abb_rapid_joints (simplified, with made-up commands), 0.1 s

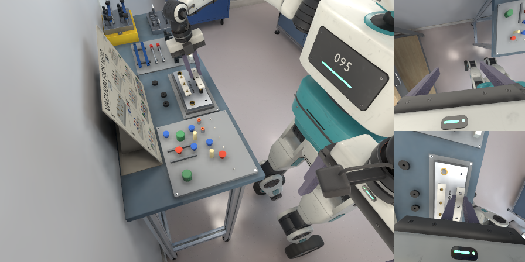R joints 108 76 -113 103 -82 94 -64, 367 -424 61, -20 0 -98, -98 1 20, 23. L joints 143 61 -115 119 -58 99 -125, 339 274 249, 0 0 -100, 0 -100 0, 128. Torso joints 360. Base. Camera 568 323 653, -16 -60 -78, -95 30 -4
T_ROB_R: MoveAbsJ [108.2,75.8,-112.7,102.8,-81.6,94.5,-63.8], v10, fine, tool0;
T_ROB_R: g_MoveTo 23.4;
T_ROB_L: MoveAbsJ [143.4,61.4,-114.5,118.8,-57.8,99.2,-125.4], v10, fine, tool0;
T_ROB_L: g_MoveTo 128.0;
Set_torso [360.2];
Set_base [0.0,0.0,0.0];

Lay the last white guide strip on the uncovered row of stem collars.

T_ROB_R: MoveAbsJ [107.7,75.8,-112.9,102.7,-81.8,93.9,-63.9], v30, fine, tool0;
T_ROB_R: g_MoveTo 15.5;
Set_base [-0.2,0.0,0.0];
